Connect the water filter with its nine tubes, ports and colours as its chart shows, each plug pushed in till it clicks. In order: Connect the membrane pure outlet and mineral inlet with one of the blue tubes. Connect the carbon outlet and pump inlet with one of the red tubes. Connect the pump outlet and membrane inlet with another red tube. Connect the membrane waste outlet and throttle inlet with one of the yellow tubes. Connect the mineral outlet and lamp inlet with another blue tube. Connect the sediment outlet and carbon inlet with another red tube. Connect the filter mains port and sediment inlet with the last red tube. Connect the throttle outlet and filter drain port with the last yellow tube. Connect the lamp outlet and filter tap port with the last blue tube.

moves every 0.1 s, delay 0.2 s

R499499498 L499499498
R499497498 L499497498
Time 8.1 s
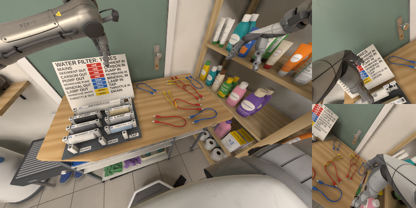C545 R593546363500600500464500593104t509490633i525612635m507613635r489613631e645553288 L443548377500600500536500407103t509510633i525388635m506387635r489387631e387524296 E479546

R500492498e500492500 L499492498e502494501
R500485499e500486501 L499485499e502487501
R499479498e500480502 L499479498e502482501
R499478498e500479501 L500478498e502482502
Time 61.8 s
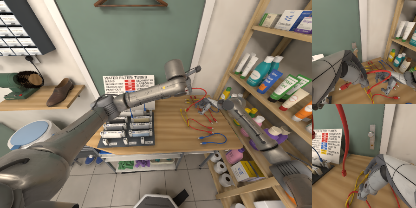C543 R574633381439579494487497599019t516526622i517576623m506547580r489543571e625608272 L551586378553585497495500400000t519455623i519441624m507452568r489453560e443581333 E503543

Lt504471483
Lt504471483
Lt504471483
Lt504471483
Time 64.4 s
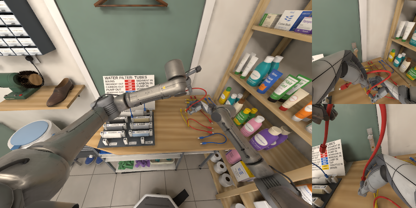C543 R556630379423564509509497600007t517535622i518569623m506546579r489543571e613623265 L551586378553585497495500400000t519455623i519441624m507452568r489453560e444581334 E503543

Rt501505500i501495500 Lt504471483
Rt500501499i500499499 Lt504471483
Rt501511495i502489494m500500498r500500499 Lt504471483
Rt502521491i504479488m500500496r500500497 Lt504471483
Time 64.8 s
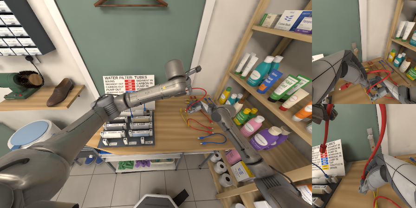C543 R556630379423564509509497600001t518539623i519566624m506547580r489543571e613623265 L551586378553585497495500400000t519455623i519441624m507452568r489453560e444581334 E503543

Rt503526488i505475485 Lt504471483
Rt503525488m500500497r500500497 Lt504471483
Rt503526487i505475485m500500497r500500497 Lt504471483
Rt503525487m500500497r500500497 Lt504471483
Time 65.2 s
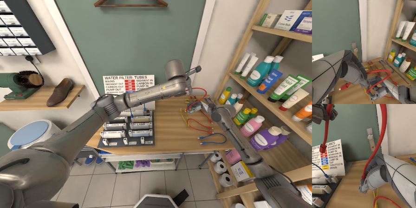C543 R556630379423564509509497600000t518541622i519565623m507547576r489543568e613623265 L551586378553585497495500400000t519455623i519441624m507452568r489453560e444581334 E503543

Rt503525488m500500497r500501497 Lt504471483
Rt503525488m500500497r500501497 Lt504471483
Rt503526488m500500497r500501497 Lt504472484i506526482
Rt503526487m500500497r500501497 Lt501484490i503516489m500500502r500501503
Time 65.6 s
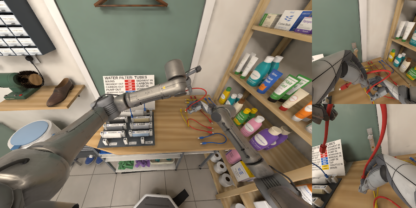C543 R556630379423564509509497600000t518540622i519564623m507547572r489544564e613623265 L551586378553585497495500400000t519455623i519441624m507452568r489453560e444581334 E503543

Rt503525487m500501497 Lt499504497i500497497m500501508r500501505
Rt503525487r500501499 Lt497517499i498485499m500502509r500503508
Rt503525487r500501499 Lt497519500i497483500m500501508r500501506
Rt503525487r500501499 Lt497516501i497486501m499500505r500501506
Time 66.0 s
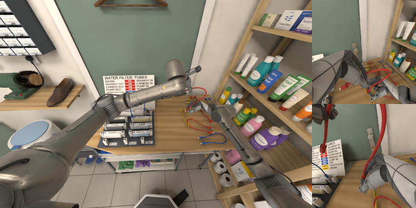C543 R556630379423564509509497600000t518541622i519565623m507548568r489545561e613623265 L551586378553585497495500400000t518458621i520439622m507453573r489455564e444581334 E503543

Rt503525487 Lt499506501i499496501
Rt503525487 Lt500501500
Rt503525487 Lt500499500
Rt503525487
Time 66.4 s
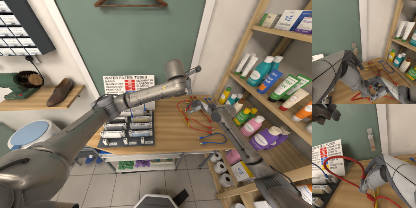C543 R556630379424564509509497600000t518541622i519565623m507548568r489546560e613623265 L551586378553585497495500400021t515476622i517423624m506453580r489456571e444581334 E503543

Rt503525487
Rt503525487
Rt503525487
Rt503526487
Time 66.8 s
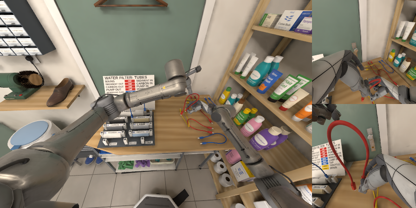C543 R556630379423564509509497600000t518541622i519565623m507548568r489546560e613623265 L551586378553585497495500400020t516475622i517424624m506453580r489456571e444581334 E503543

Rt503526487 L497497499
Rt503526487 L492492499
R499497498500500499500t503526487 L483489498500500499500
R498492497500498495500t503526487 L463496495501500497500
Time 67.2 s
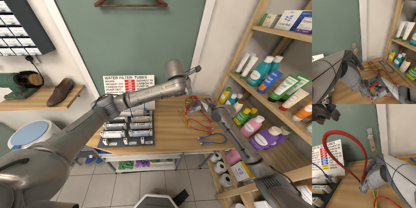C543 R556630379423564509509497600000t518541622i519565623m507548568r489546560e613623265 L551586378553585497495500400020t516475622i517424624m506453580r489456571e444581334 E503543

R497486497500495490500t503526487 L445508493501500496500e448519488
R496478496500492484500t503526487 L437518493500500495500e440525480
R495472495499490480500t503526487 L441526493500500495500e443529473
R496471494498489479500t503526487 L454540493500500494500e453536467
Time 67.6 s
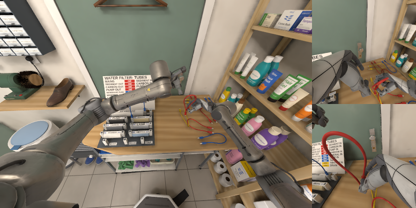C543 R555627378430571505504496600000t518541622i519565623m507548568r489546560e615620267 L534586377556583499496501400020t516475622i517424624m506453580r489456571e430584331 E503543

R498472494497488479500t503526487 L468552495500500494500e465540463
R498473494497488480500t503526487 L483561497500500494500e480542463
R497475495497489482500t503526487 L494564498500500494500e492540465
R497481496497491487500t503526487 L501563498500500495500e502538468
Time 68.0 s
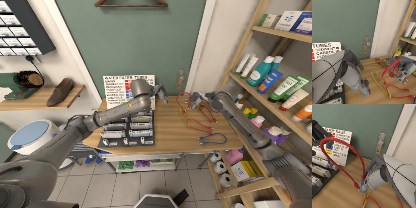C543 R556616375455589494487500599000t518541622i519565623m507548568r489546560e622607279 L517605375563578499496502400020t516475622i517424624m506453580r489456571e410599318 E503543

R498487497497494492500t503526487 L504557498501499496500e507533472
Rt503526487 L504542498501499497500
Rt503526487 L503526498501500497500
Rt503526487 L502512499
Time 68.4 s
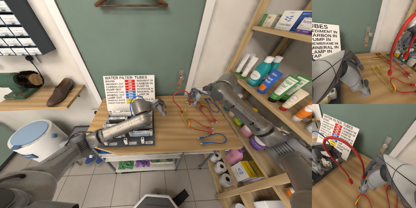C543 R556610374471595486477507597000t518541622i519565623m507548568r489546560e624596288 L518629374568573499496502400020t516475622i517424624m506453580r489456571e409614304 E503543

R499498499t503526487 L500504499
Rt503526487
Rt503526487
R499499499t503526487
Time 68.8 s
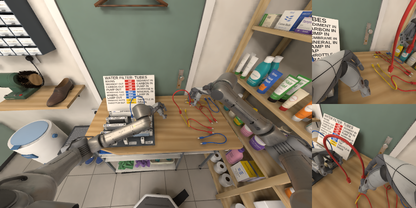C543 R556610374471595486477507597000t518541622i519565623m507548568r489546560e624595289 L519635375569572499496503400020t516475622i517424624m506453580r489456571e410619301 E503543

Rt503526487
Rt503526487
Rt503526487
Rt503526487
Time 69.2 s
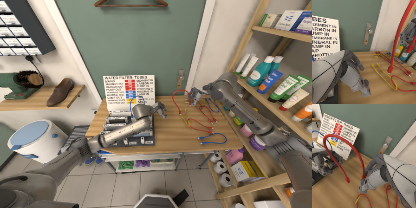C543 R556610374471595486477507597000t518541622i519565623m507548568r489546560e624595289 L519634375569572500496503400020t516475622i517424624m506453580r489456571e410619301 E503543

Rt503526487
Rt503526487
Rt503526487
Rt503526487
Rt503526487
Rt503526487 L503498497500498499500
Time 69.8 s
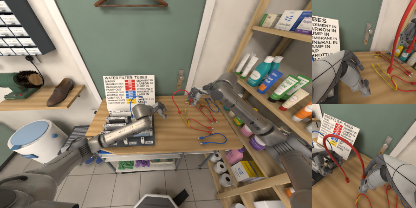C543 R556610374471595486477507597000t518541622i519565623m507548568r489546560e624595289 L519634375569572500496503400020t516475622i517424624m506453580r489456571e410619301 E503543

Rt503526487 L511496494500493498500
Rt503526487 L522494490500489496500
Rt503526487 L534491488501486494500
Rt503526487 L539489490501487494500e551520487
